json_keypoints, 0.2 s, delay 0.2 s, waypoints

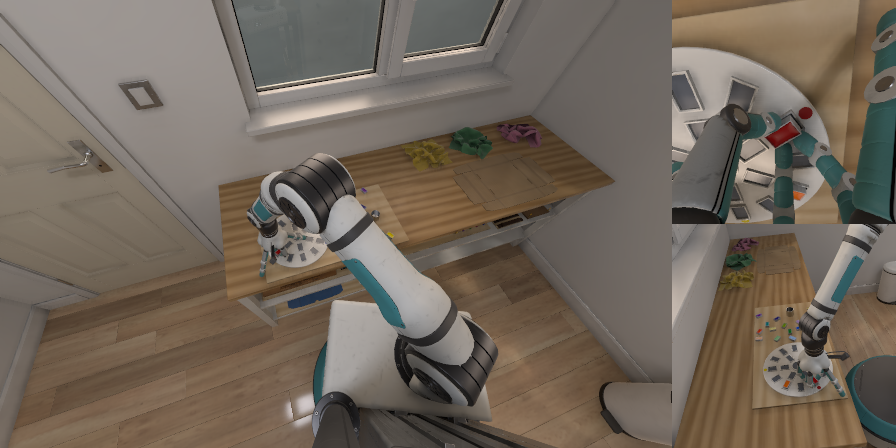R 407 458 38, 0 0 -100, 61 79 0, 19, tips 0 -18 146, 106 -35 135, 11 14 147, -10 14 146, -106 -34 135. Camera 11 196 886, 54 5 -84, 9 -100 0
{"arm": {"points": [406.9, 457.9, 157.6, 394.7, 442.3, 37.7, 418.7, 473.3, 37.6], "thumb": [0.0, -18.2, 146.2], "index": [105.6, -34.7, 135.4], "middle": [10.5, 13.8, 146.5], "ring": [-10.4, 13.8, 146.4], "little": [-105.8, -34.3, 135.5]}}

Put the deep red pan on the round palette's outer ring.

{"arm": {"points": [406.5, 457.8, 157.1, 394.4, 442.2, 37.1, 418.3, 473.1, 37.0], "thumb": [0.0, -18.2, 146.3], "index": [105.5, -34.7, 135.5], "middle": [10.9, 12.9, 146.4], "ring": [-10.4, 14.3, 146.9], "little": [-106.8, -34.7, 135.0]}}
